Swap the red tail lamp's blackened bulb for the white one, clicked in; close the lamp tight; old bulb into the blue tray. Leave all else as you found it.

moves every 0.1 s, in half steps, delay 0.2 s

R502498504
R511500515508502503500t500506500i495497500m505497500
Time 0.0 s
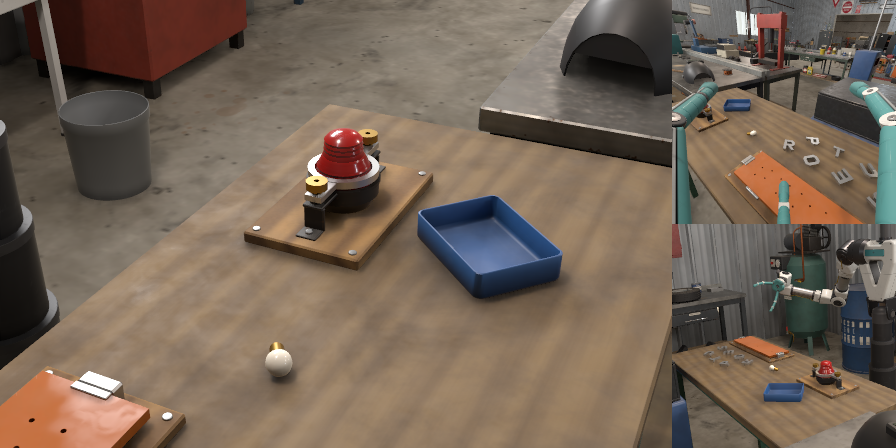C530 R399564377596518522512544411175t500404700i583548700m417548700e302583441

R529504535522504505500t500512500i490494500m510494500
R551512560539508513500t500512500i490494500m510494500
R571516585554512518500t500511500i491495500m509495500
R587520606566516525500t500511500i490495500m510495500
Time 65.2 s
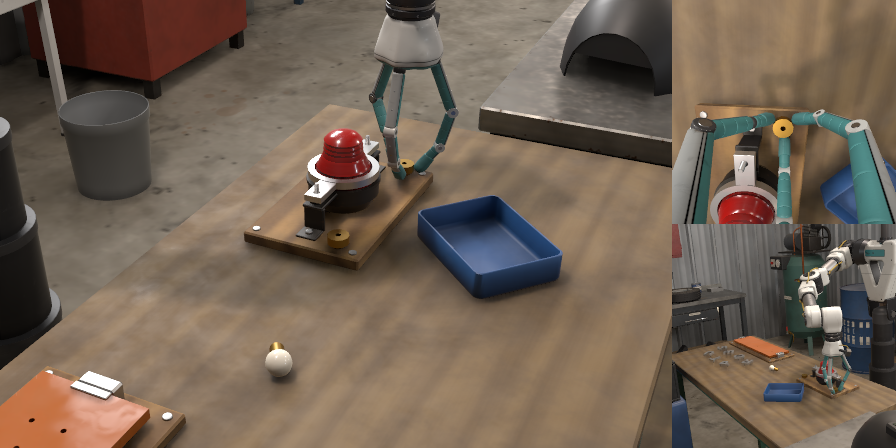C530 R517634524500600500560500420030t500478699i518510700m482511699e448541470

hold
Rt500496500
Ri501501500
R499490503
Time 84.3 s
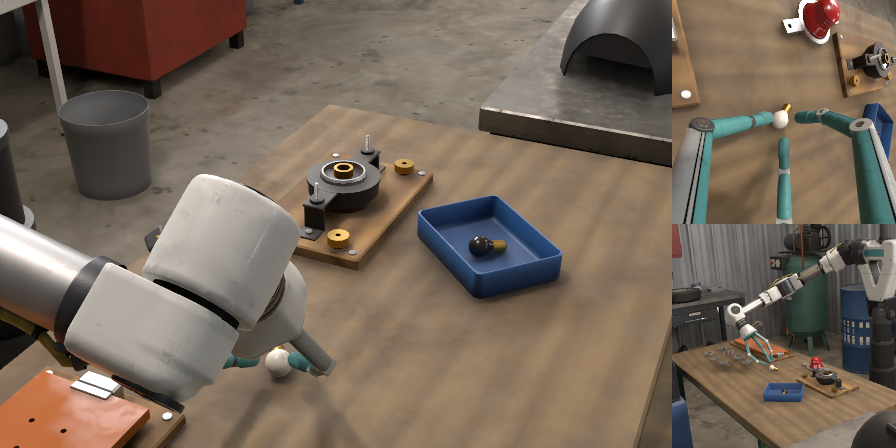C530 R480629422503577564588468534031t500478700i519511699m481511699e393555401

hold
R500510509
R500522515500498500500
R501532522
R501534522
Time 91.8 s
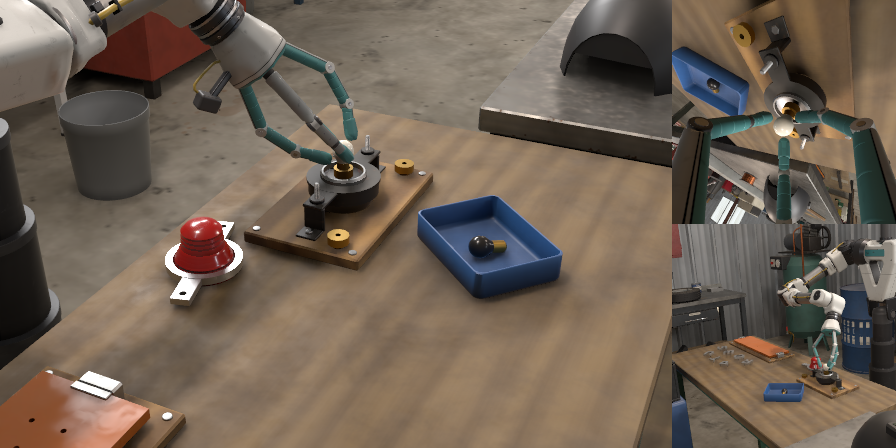C530 R494618506561578511472508596033t500477699i520511699m480511699e412560417

R489472500
R495486502
hold
hold
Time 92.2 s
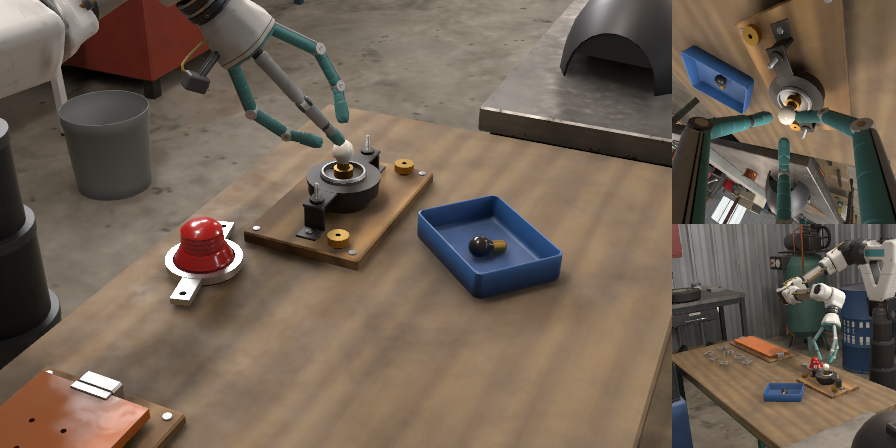C530 R492613505561578512471508595033t500477699i520511699m480511699e412559416

hold
R506492504483480512500t500504500i496498500m503498500
R511488506468460525500
R518486507458444534500t500504500i496498500m503498500
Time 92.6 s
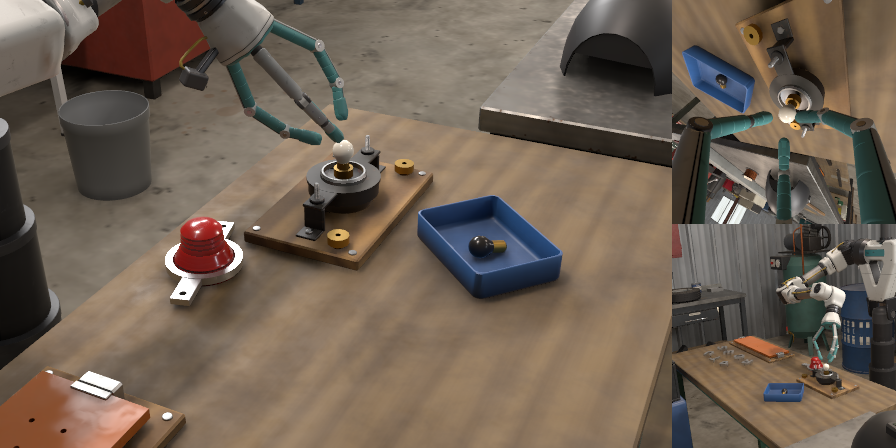C530 R492612505560579511470510595031t500478699i519511699m481511699e413558416

R519486509456436539500t500504500i496498500m503498500
R518488507460432542500t500504500i496498500m503498500
R518488507464430542500t500504500i496498500m503498500
R520492506469428542500t500504500i496498500m503498500
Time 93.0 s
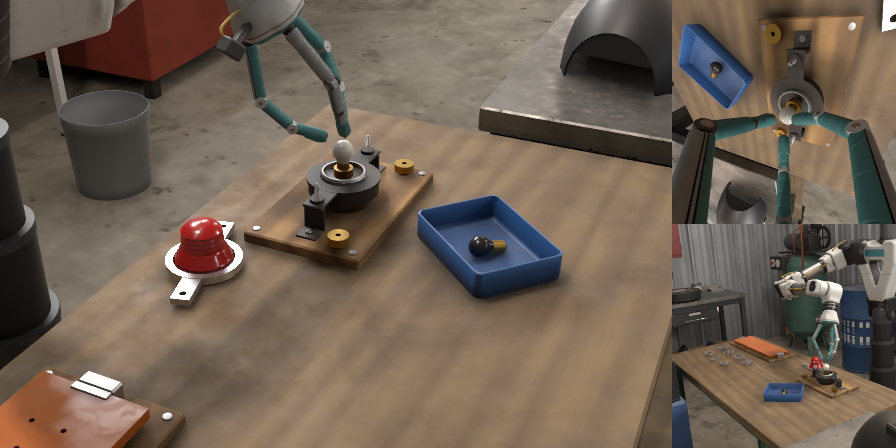C530 R494612506537593507434521572018t500484699i513508699m486508699e425546421

R520496506473428543500t500504500i496498500m503498500
R521498508478426545500t500504500i496498500m503498500
R518502507482428543500t500504500i496498500m503499500
R512506508490446531500t500504500i496498500m503499500
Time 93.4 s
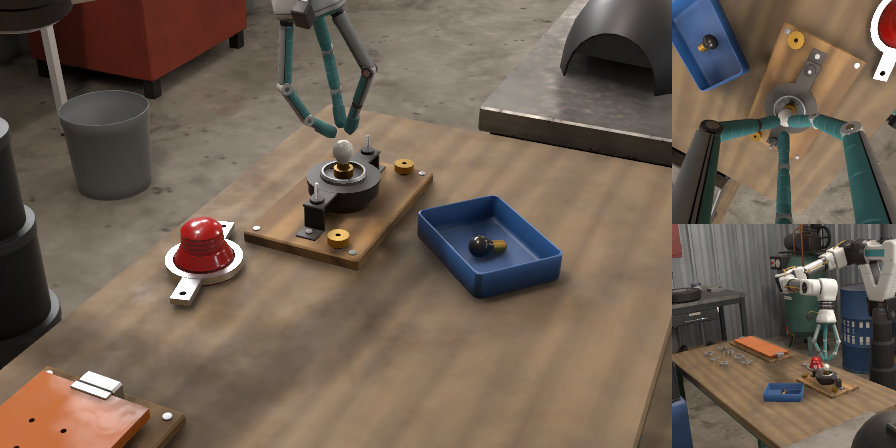C530 R496612506514599503410512542010t500489699i509505699m489506699e435539431

R507510506495470518500t500504500i496498500m503498500
R499514503t500504500i496498500m503498500
R498514501t500504500i497498500m503498500
R498514501t500504500m503498501
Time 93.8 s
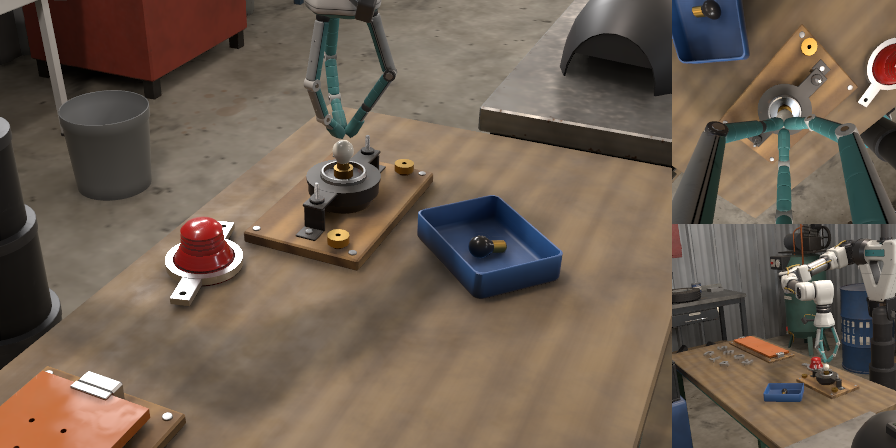C530 R496614506500600500402500520001t500494700i505504700m493504699e440537438

R499514503m504498501
R499516503m505497500
R499520503t500508496i491494496m509495495
R501524502t500509496i490493496m510495495
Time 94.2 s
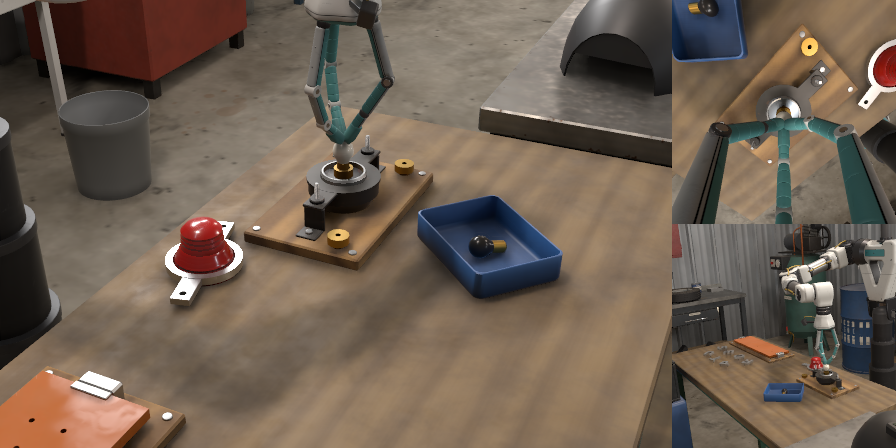C530 R496615506500600500402500520000t500494700i505503699m494503701e439538438

R501528502
R498528501
R497530499
R497530499i492494498
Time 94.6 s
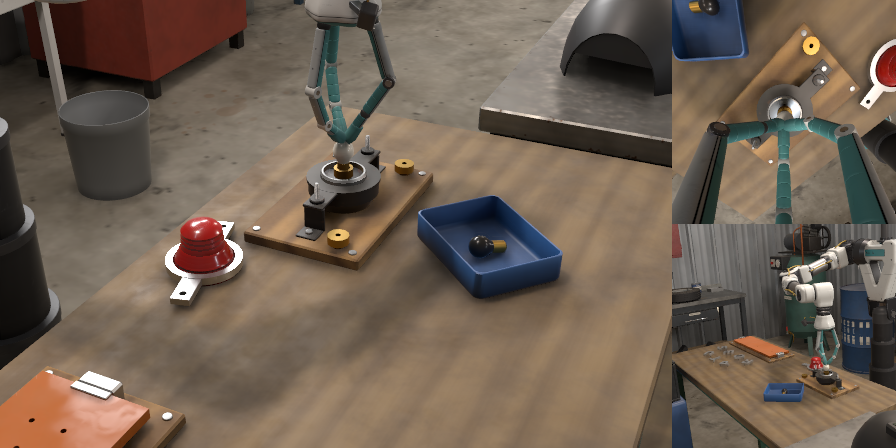C530 R497615507500600500402500520000t500495699i503503698m494503699e440538439

R497528499
R497518499
R497506499
R497496499
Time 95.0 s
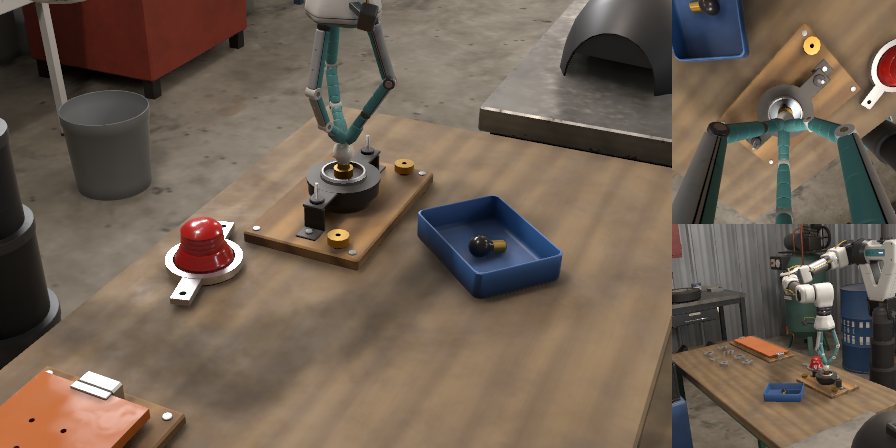C530 R497615507500600500402500520000t500495699i503503698m494503699e440538439

R496486502
R496480502
R496476502t500510497i490493496m511494496
Rt500511497i488492495m512493495
